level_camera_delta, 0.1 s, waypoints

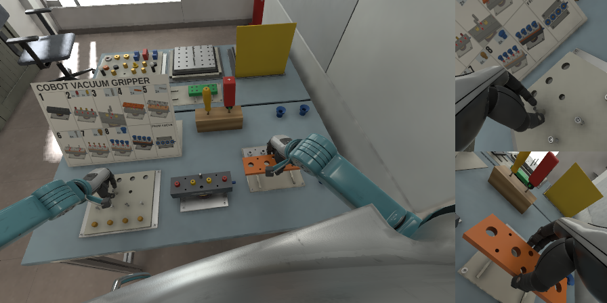R 147 547 332, 0 100 0, -13 0 99, 51, tips 15 11 125, 23 77 125, 6 77 125. L -378 631 272, 0 100 0, 13 0 -99, 8, tips 15 -31 124, 15 -64 126, 6 -44 74. Base. Head -17 56. Camera 673, 0 83 56, 100 0 0

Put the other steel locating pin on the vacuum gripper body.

R500499500500501500486t503543488i498477495m499478493 L500500500500500500499t500498500i500502500m500500500 B499500500 E501500
